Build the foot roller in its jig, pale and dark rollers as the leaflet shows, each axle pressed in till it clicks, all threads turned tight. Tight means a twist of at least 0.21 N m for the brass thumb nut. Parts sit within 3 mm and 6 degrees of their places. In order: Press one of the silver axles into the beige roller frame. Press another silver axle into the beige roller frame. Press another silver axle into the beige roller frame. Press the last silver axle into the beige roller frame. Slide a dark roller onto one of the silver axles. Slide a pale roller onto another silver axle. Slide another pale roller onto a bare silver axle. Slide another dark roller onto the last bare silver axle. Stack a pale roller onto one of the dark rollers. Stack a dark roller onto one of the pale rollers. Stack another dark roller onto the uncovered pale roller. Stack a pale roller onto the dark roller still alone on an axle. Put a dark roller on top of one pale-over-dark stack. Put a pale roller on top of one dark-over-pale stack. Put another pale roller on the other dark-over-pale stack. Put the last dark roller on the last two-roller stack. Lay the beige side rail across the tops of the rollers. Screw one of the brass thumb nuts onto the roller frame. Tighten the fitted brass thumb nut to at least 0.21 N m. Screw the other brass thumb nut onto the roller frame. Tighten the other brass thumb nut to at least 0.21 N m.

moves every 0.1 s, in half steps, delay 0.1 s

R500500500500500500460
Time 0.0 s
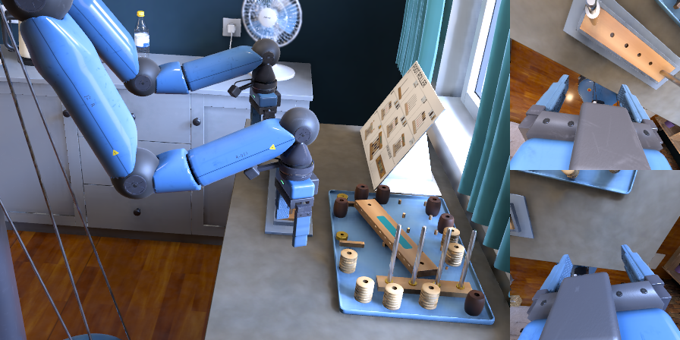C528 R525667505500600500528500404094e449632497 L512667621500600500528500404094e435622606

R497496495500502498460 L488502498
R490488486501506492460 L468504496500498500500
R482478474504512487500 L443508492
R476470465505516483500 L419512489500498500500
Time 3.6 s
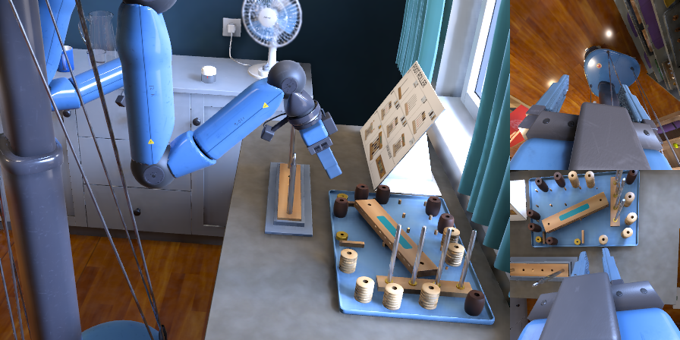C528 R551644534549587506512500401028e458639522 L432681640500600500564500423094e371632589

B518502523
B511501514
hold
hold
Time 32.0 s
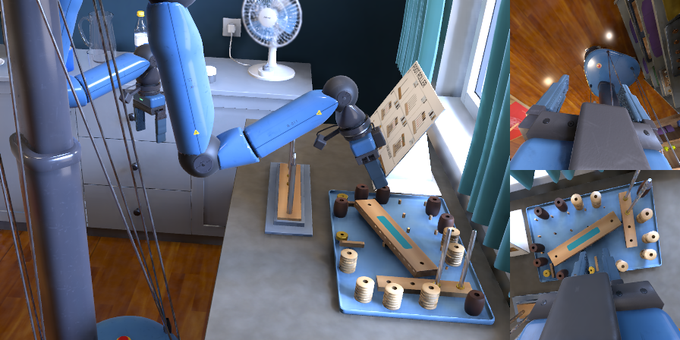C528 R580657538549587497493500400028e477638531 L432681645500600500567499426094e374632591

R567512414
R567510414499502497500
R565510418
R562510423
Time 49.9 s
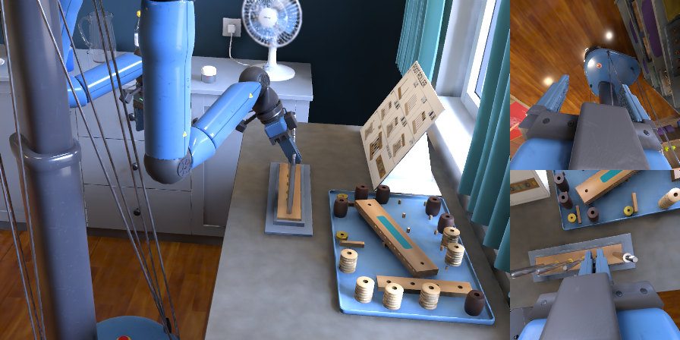C528 R534667584550587496493500400009e460638524 L432681645500600500567500426094e374632591

R500514500
R500518500
R500524500
R501530498
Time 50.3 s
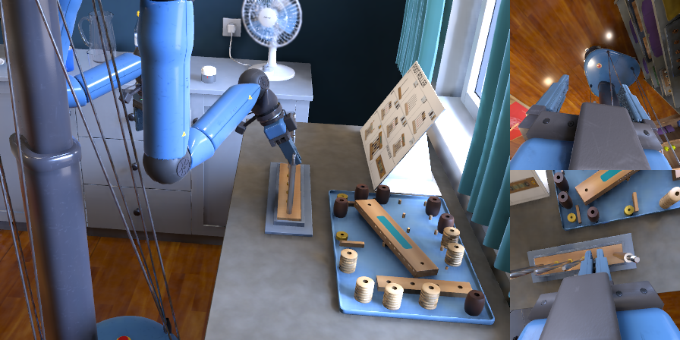C528 R534668584550586496493500400009e460638523 L432681645501600500567499426094e374631591

hold
hold
hold
hold
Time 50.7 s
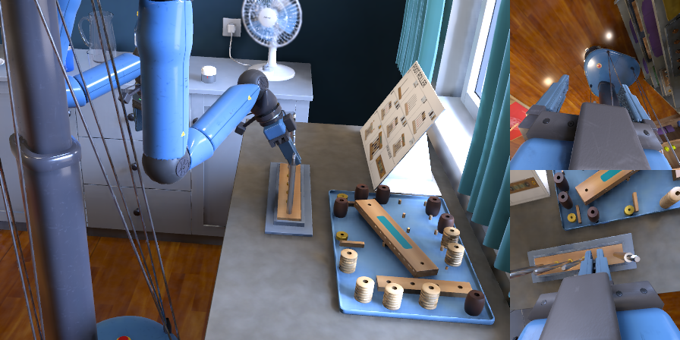C528 R534668584551586497493500400009e460638523 L432681644501600500567499426094e374631591

R501514498
R501502498498498503519
R500500500
R500498500
R498498499500500500500
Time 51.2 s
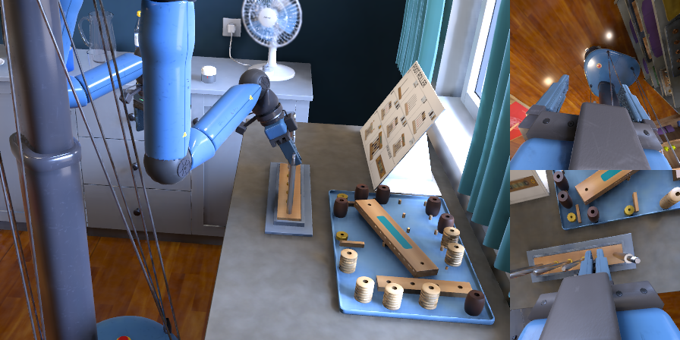C528 R534668584550587496494500400009e460639523 L433681645500600500567500426094e374632591

hold
hold
hold
hold
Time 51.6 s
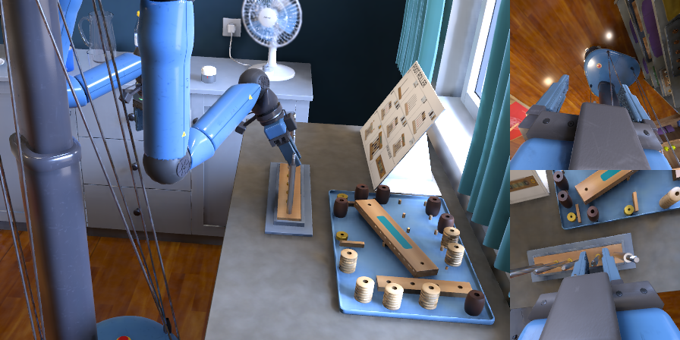C528 R534668584550587496494500400028e460638523 L432681645500600500567500426094e374632591

R490484501
R478464501500500500526
R473446503500498500500
R473438503500496500500
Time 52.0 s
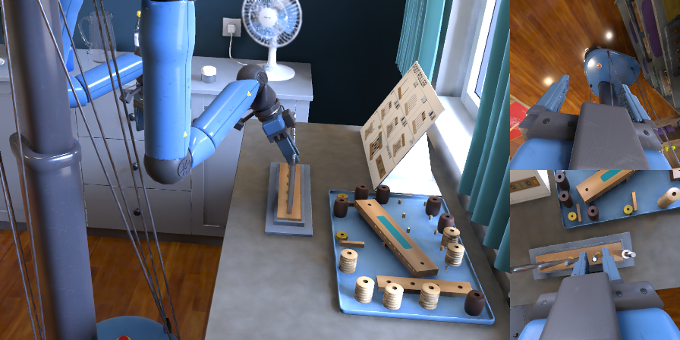C528 R532664584550587496494500400028e460638523 L432681645500600500567500426094e374632591

R488444500500490500500
R508458498499482497500
R534472490500474496500
R553484480500468496500
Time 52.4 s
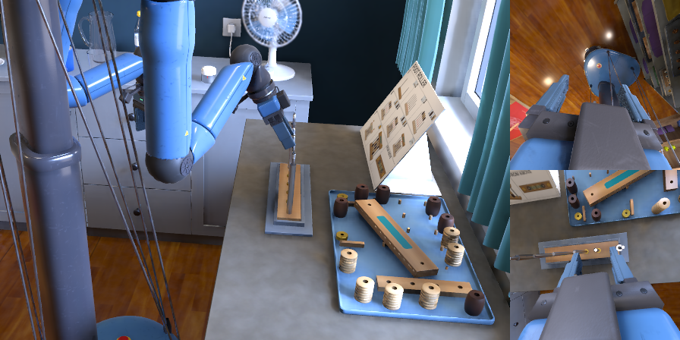C528 R529652584551586501502500400054e461639524 L432681645500600500567500426094e374632591

R572502473501466494500
R583520470502466492500
R583540473503466490500
R577558480503466490500
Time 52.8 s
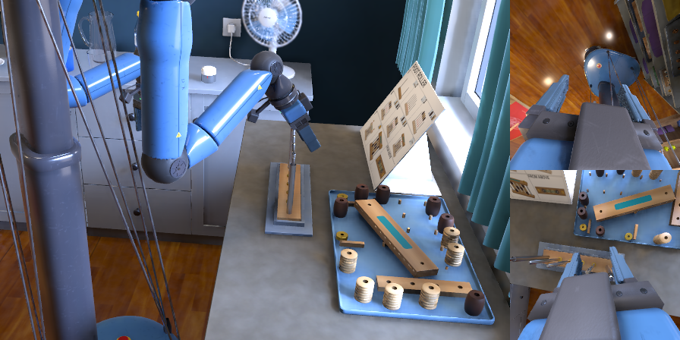C528 R544653579552584515527500404054e459638524 L432681645500600500567500426094e374632591

R565576492503466490500
R554586504503466490500
R541590510505468491500
R530586516504472493500
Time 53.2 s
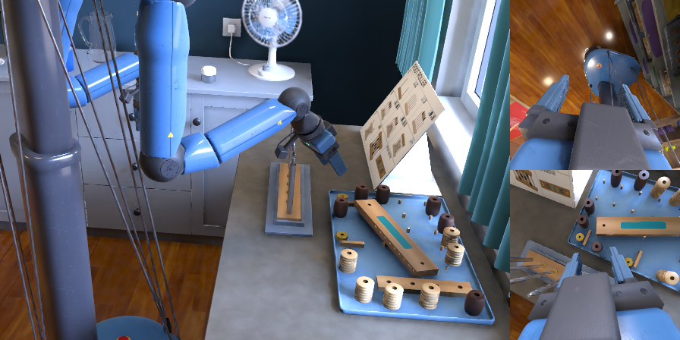C528 R559668577551580531551500414054e458638526 L432681645500600500567500426094e374632591

R520568514503478495500
R510546511502486497500
R504524505503492499500
R501508503
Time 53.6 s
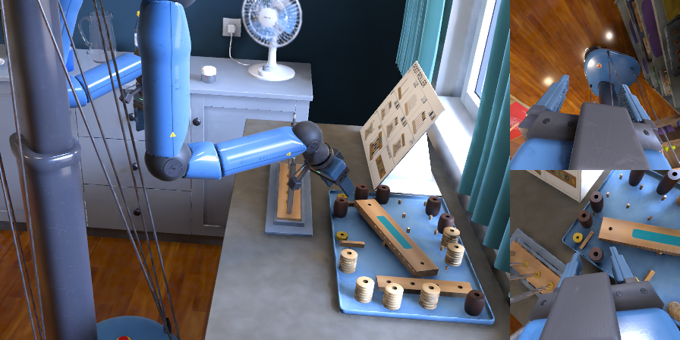C528 R564683579549577541565500424054e461639527 L432681645500600500567500426094e374632591

R499500502500500500500
hold
R500502500
R505514503
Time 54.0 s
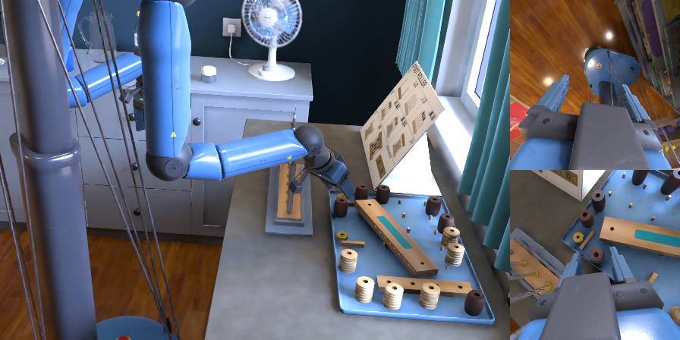C528 R564684579548577542566500425054e461639527 L432681645500600500567500426094e374632591

R508526507
R508536510
R509540512498502499460
R510536511499502497460
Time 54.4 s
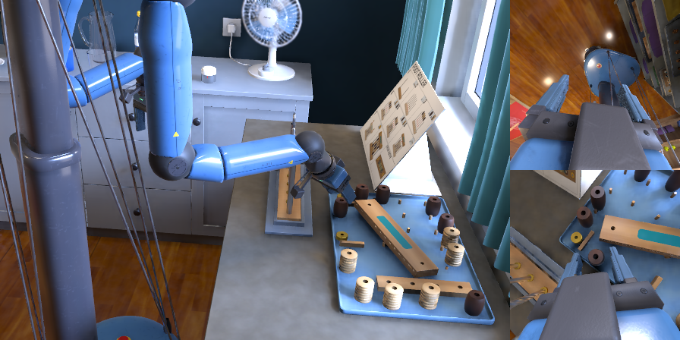C528 R566691581548577542566500425054e464639528 L432681645500600500567500426094e374632591

R509526508501500498460
R504514505500500500460
R498508499499500502490
R498508499499500502490
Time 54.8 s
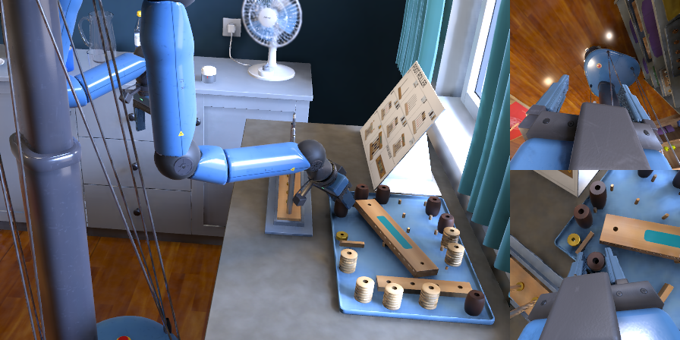C528 R568694583549576542565499424037e465639529 L432681645500600500567500426094e374631591

R498508499499500502490
hold
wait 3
R498488499
R497464498
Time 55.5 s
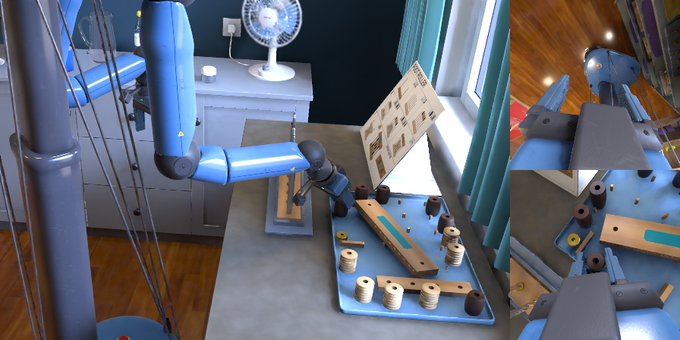C528 R567694583549576542565499424037e465639529 L432681645500600500567500426094e374632591

R493434500500502500500
R480416498500506500500
R461412495499512502500
R445414495499518502500
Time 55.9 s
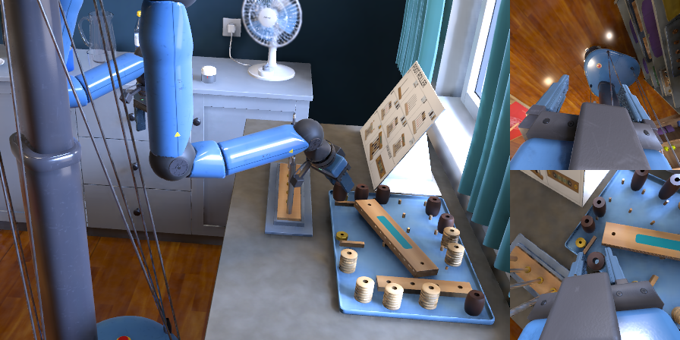C528 R563677582551577539561499421037e460639527 L432681645500600500567500426094e374632591

R436418502499524502500
R437420512499530502500
R448424532500534500500
R461428551501536498500
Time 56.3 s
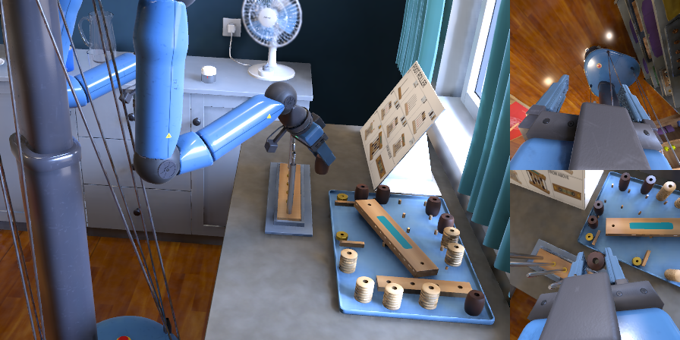C528 R551661584556578528546499411037e455638523 L432681645500600500567500426094e374632591

R471436569501536498500
R478446580501536498500
R478456589501536498500
R474466591501536498500
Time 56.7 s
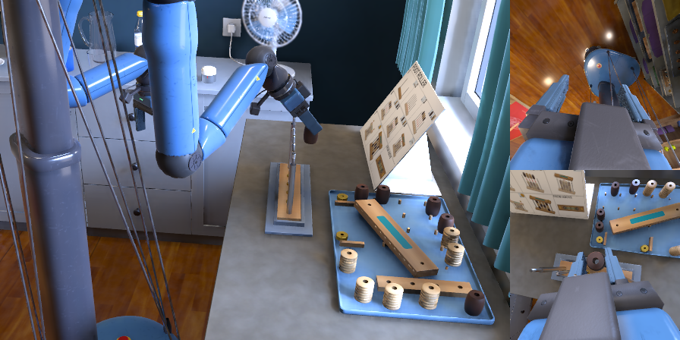C528 R545648599563576512519499402037e466639531 L432681645500600500567500426094e374632591

R469478588500532500500
R467490580500528500500
R474504556502520501500
R484516530502510501500
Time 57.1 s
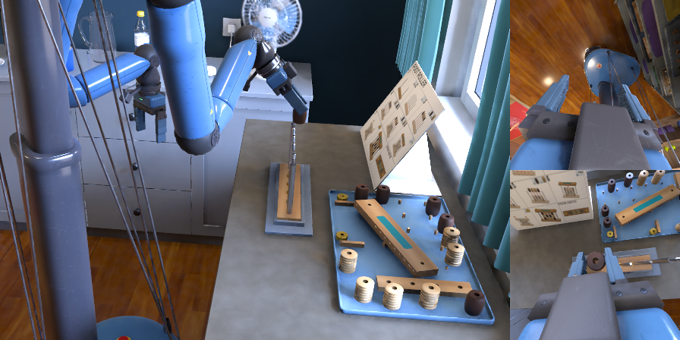C528 R539644618565576496496499400037e474635551 L432681645500600500567500426094e374632591

R494514510500504500500
R499504502
hold
hold
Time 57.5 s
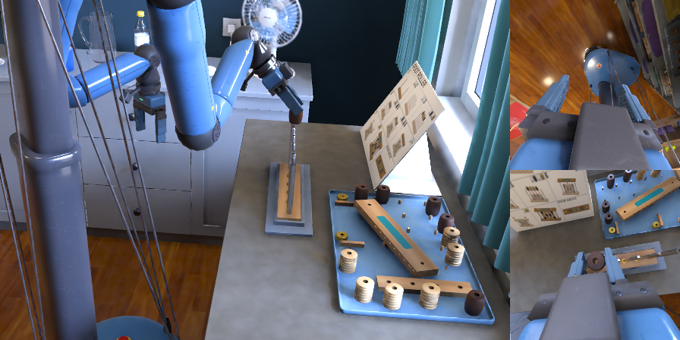C528 R537646620565576494492499400037e474634555 L432681645500600500567500426094e374632591

R497514498502500501500
R494530499
R497536498
R498538499
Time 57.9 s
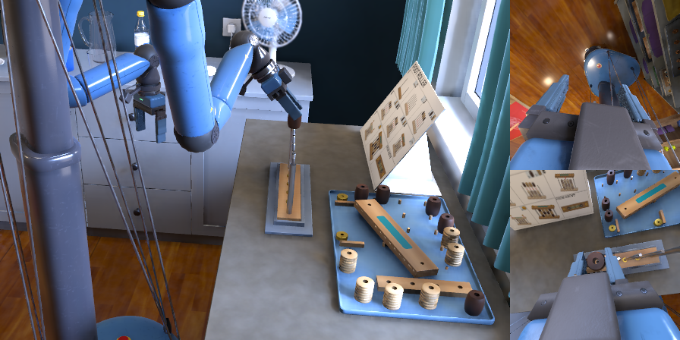C528 R537650620565576495492500400037e473635554 L432681645500600500567500426094e374632591

R498556499
R500574500
R499586502
R500592500
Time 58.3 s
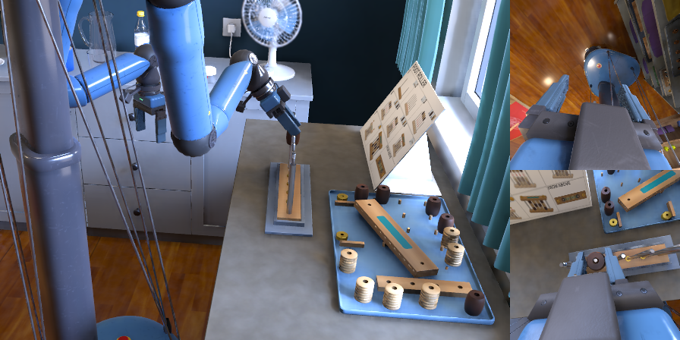C528 R537664620565576495492500400037e472636550 L432681645500600500567500426094e374632591

R500590500
R500580500
R498562499
R498540499
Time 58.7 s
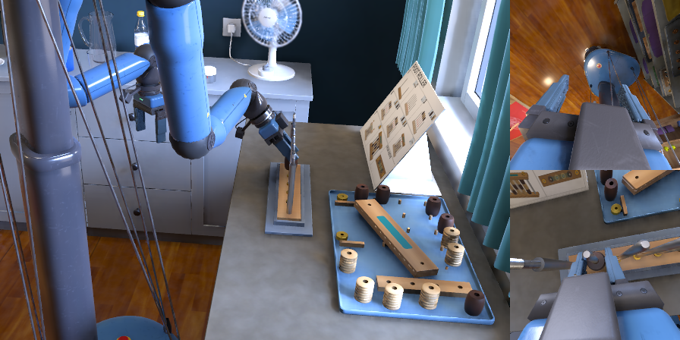C528 R537683620565576495492500400037e471636548 L432681645500600500567500426094e374632591

R499518502
R500504500
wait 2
R500500500500500500510
R500500500500500500503
hold
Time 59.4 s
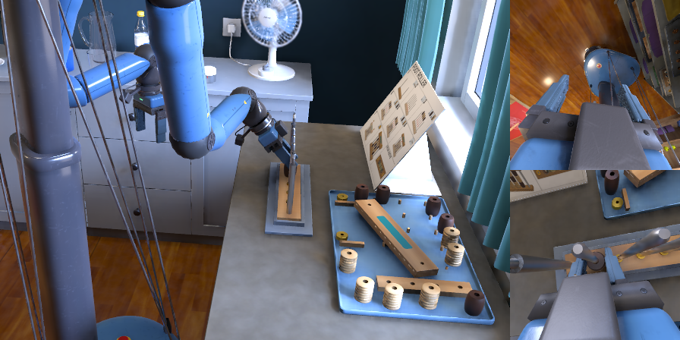C528 R537687620564576495492500400037e471636548 L432681645500600500567500426094e374632591

hold
hold
hold
hold
R486486501
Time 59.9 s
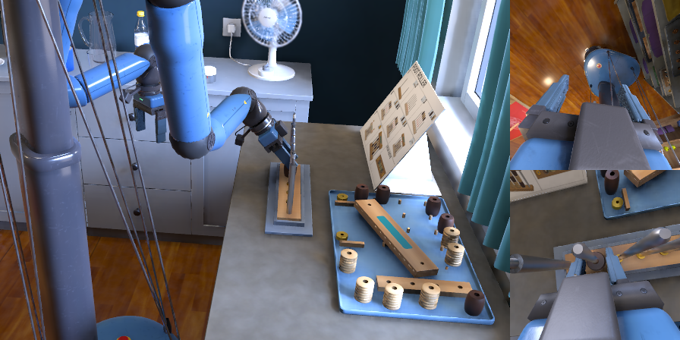C528 R537687620564576495492500400040e471636548 L432681645500600500567500426094e374632591

R468470502
R457452502
R456436500500504500514
R472418497500508500500
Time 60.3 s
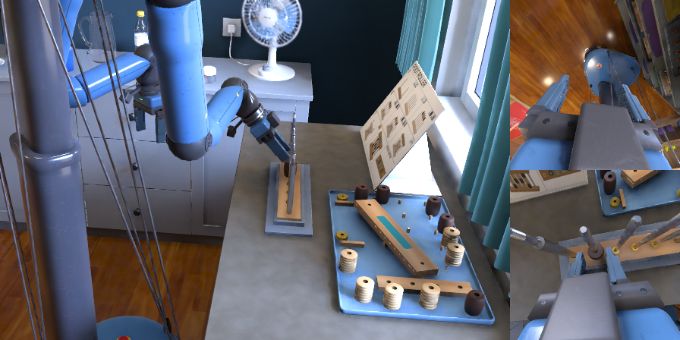C528 R529679621565576495492500400040e470637547 L432681645500600500567500426094e374632591

R495406492500512500500
R516404481500516500500
R527408467500518500500
R533422445500518500500
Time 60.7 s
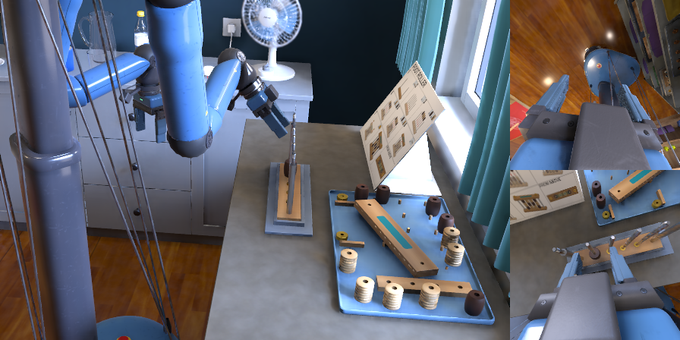C528 R529659618564576489483501402054e470636550 L432681645500600500567500426094e374632591

R535440425497518501500
R536466412497516501500
R535488405500514500500
R534506399500510500500
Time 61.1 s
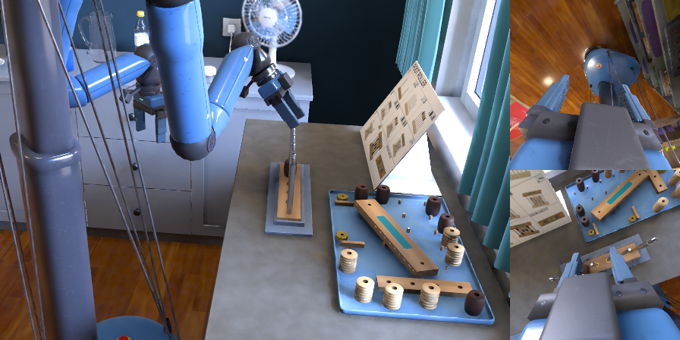C528 R536648601561577481471500404054e472636547 L432681645500600500567499426094e374632591

R533516401498508499500
R531524404498508499500
R530530406500508500500
R528536405500508500500
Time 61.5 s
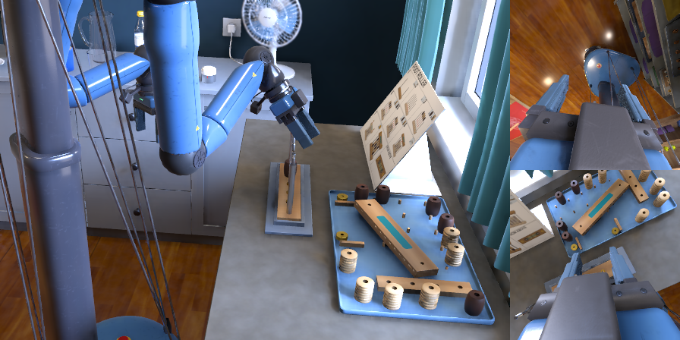C528 R543652579560577477465500407054e467638533 L432681645500600500567500426094e374632591

R527540407498506499500
R528542410499506497500
R529546412501506498500
R528550414500506500500
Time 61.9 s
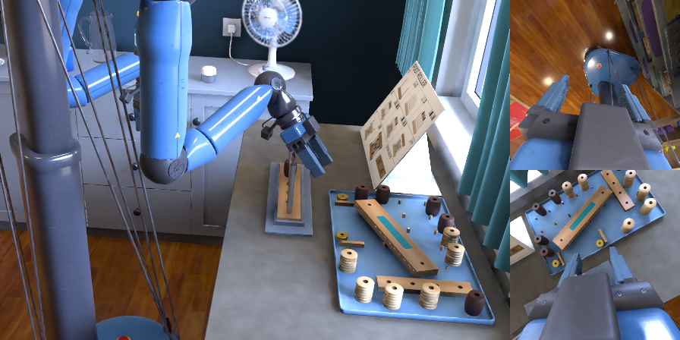C528 R549661558559577475460500408054e458638523 L432681645500600500567500426094e374632591

R526550416498508499500
R528554417498508499500
R527556419500506500500
R527556423500506500500
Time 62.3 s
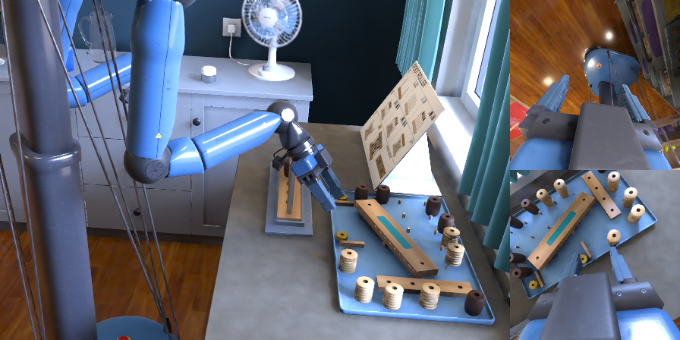C528 R555673539557577471455500411054e451637521 L432681645500600500567500426094e374632591

R523552430498506499500
R518540446
R511528465500502500500
R507514483
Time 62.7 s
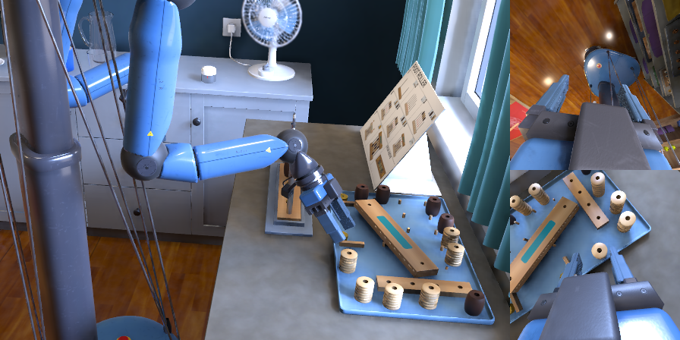C528 R559683525556577469452500412054e448637524 L432681645500600500567500426094e374632591

hold
R500500500
R500500500
R500502500
R506512497
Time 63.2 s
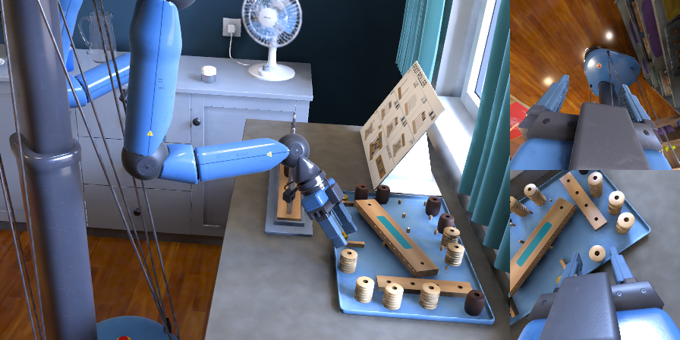C528 R560684524556577469452500412054e449637525 L432681645500600500567500426094e374632591

R510524494
R514534492
R513540489498502499460
R512536491498500499460
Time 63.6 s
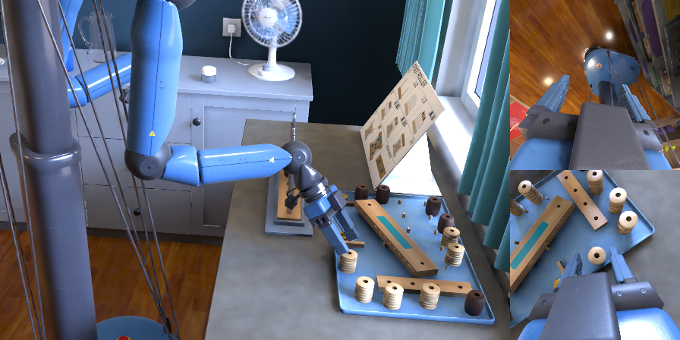C528 R562689523556577469452500413054e451638526 L432681645500600500567500426094e374632591

R510526494500500500460
R505514496501500498460
R501504498500500500463
hold
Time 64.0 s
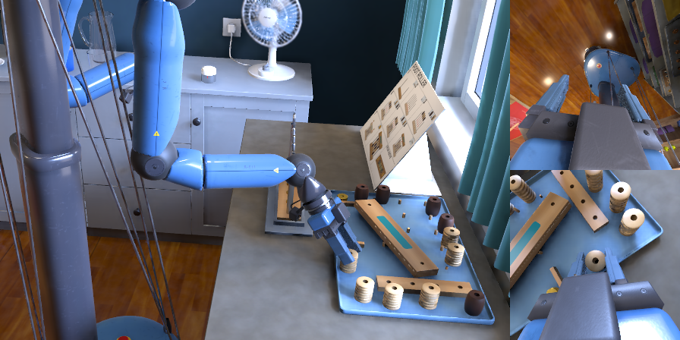C528 R564695521557576468451500413036e453638527 L432681645500600500567500426094e374631591

hold
hold
hold
R498484499
R497462501
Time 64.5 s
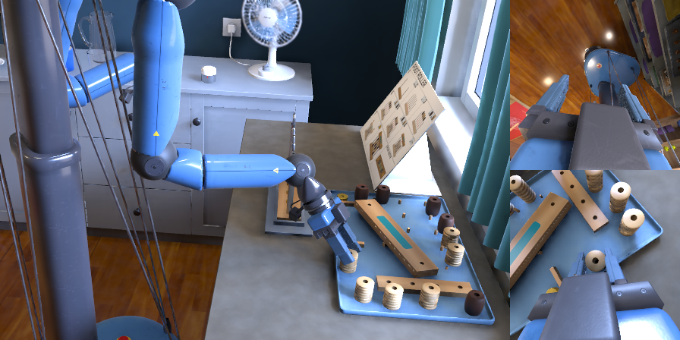C528 R564695521556576468451500413036e453638527 L432681645500600500567500426094e374632591

R496436511
R489424526500498500500
R479430551501494498500
R472442574500492500500
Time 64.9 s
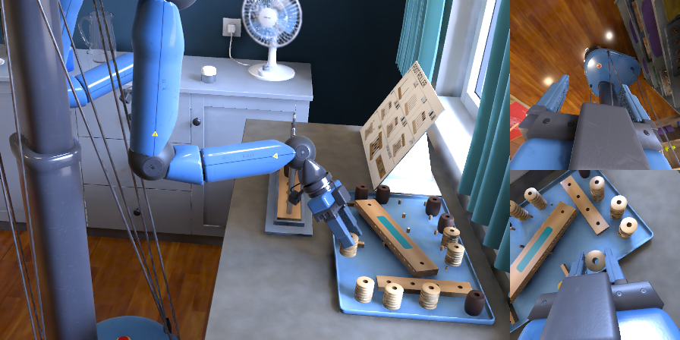C528 R563683524556577469452500412036e451638526 L432681645500600500567500426094e374632591

R467452587498490499500
R467458592500490500500
R468460593500490500500
R471456592500488500500
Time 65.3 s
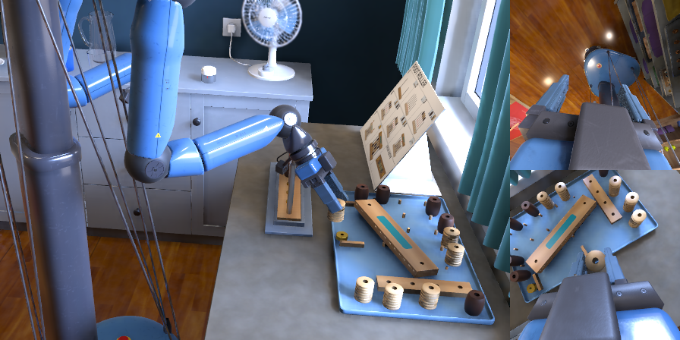C528 R556671542559576472458500409036e451638522 L432681645500600500567500426094e374632591

R469454591502486501500
R471452592502486501500
R473450593500484500500
R474448591500484500500
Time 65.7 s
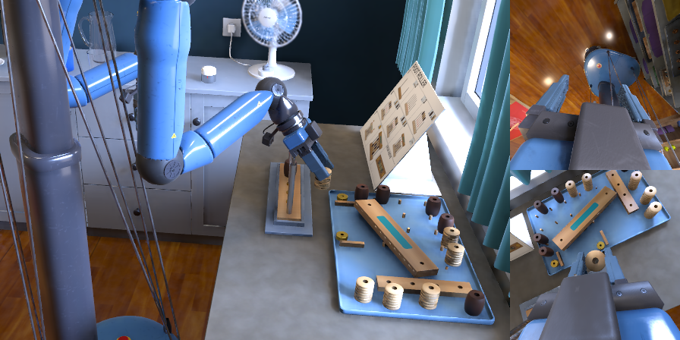C528 R550661562561576478467500406036e458638523 L432681645500600500567500426094e374632591

R473450593502484501500
R475454594500482500500
R473460598500482500500
R470468598500484500500
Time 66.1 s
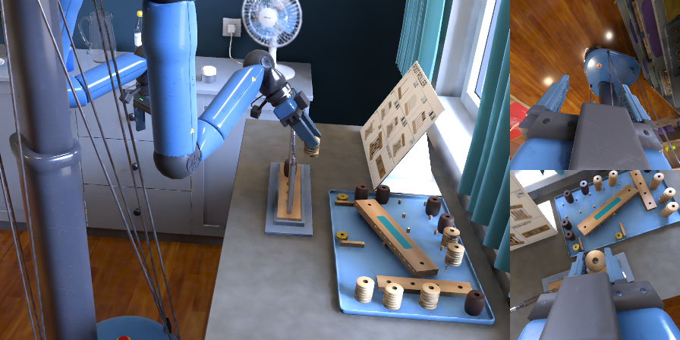C528 R544650583564576486479500402036e466639531 L432681645500600500567500426094e374632591

R470476594500486500500
R474488584500488500500
R481504561502490501500
R489516535502494501500
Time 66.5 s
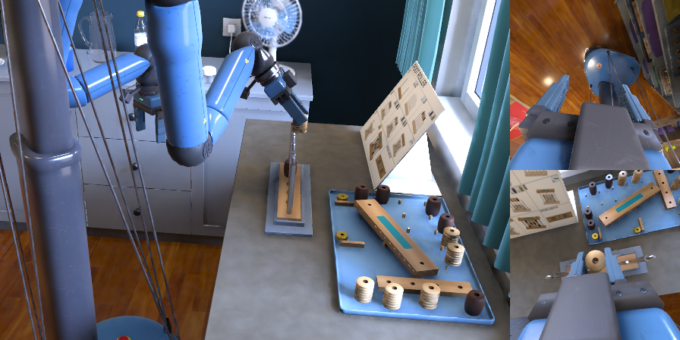C528 R538645603565576493489499401036e470637543 L432681645500600500567500426094e374632591

R496512514
hold
R500500500
hold
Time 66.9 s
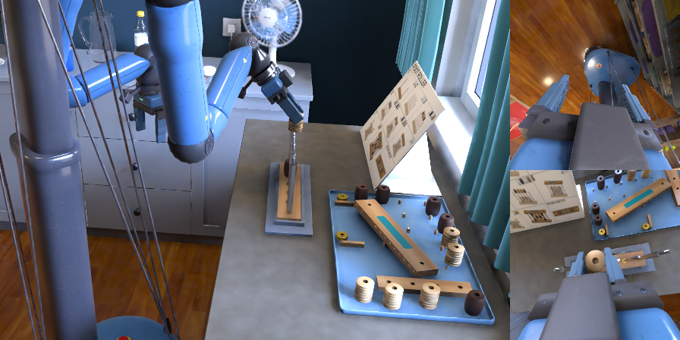C528 R536647608565576495492500400036e471637545 L432681645500600500567500426094e374632591

R500502500
R498514499
R497528498
R497534498
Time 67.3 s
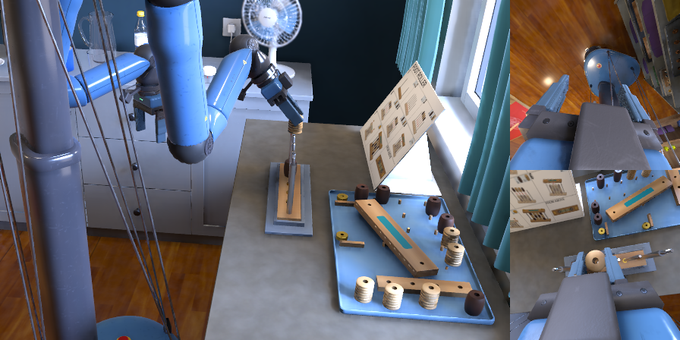C528 R536650608565576495492500400036e470637544 L432681645500600500567500426094e374632591

R498538499
R500554500499498502500
R501574498
R501586498500500500500
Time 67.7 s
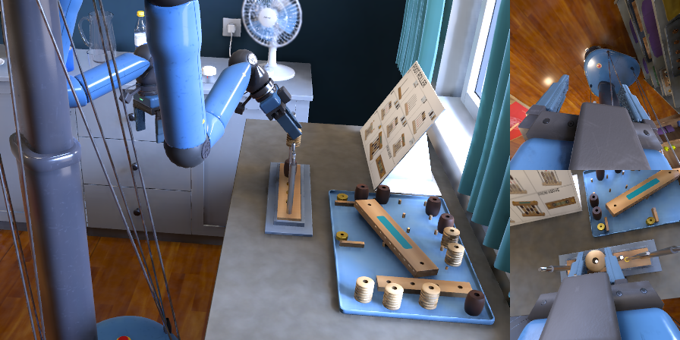C528 R536660608564576495493499400036e469638541 L432681645500600500567500426094e374632591

R500590500
R498590499
R498580499
R500560500
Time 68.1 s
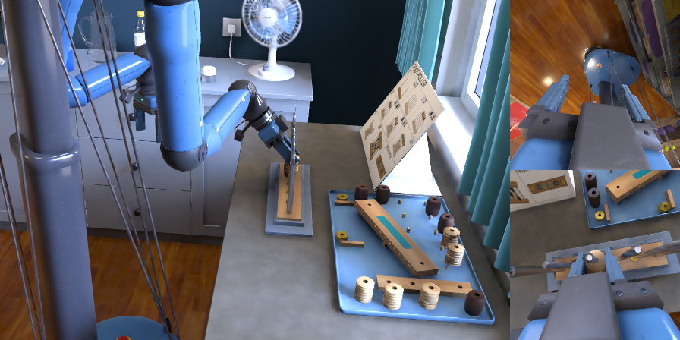C528 R536680608565576494492499400035e468638538 L432681645500600500567500426094e374632591

R500540500
R500520500
hold
hold
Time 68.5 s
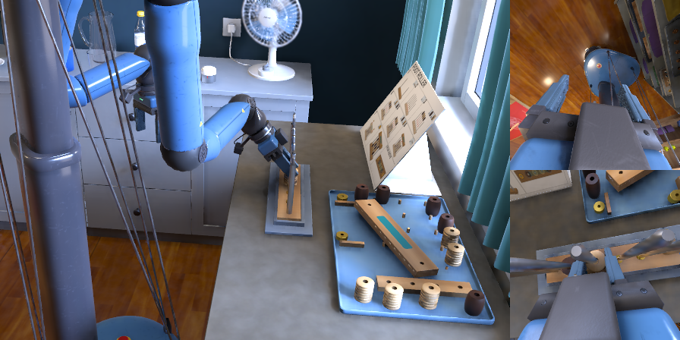C528 R536688608565576495493499400035e468638537 L432681645500600500567500426094e374632591

R500500500500500500510
R500500500500500500504
hold
hold
hold
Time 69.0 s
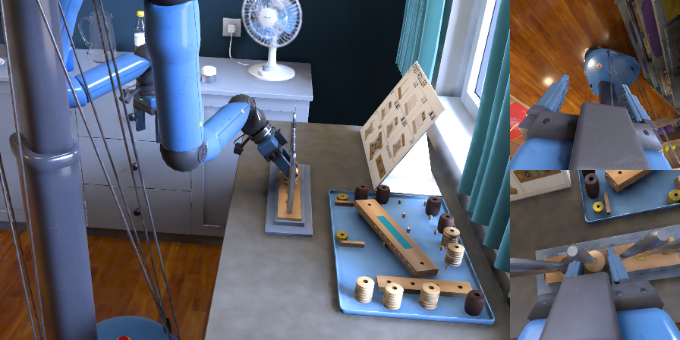C528 R536688607565576495492499400045e468638537 L432681645500600500567500426094e374632591

hold
hold
hold
hold
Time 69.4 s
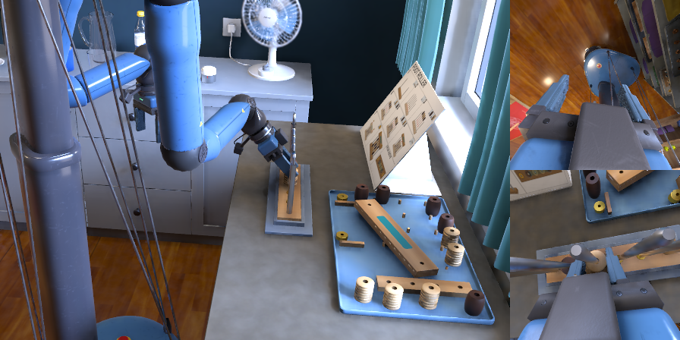C528 R536688608565576495493499400039e468638537 L432681645500600500567500426094e374632591

hold
hold
hold
R484486500
R467470501500500500515
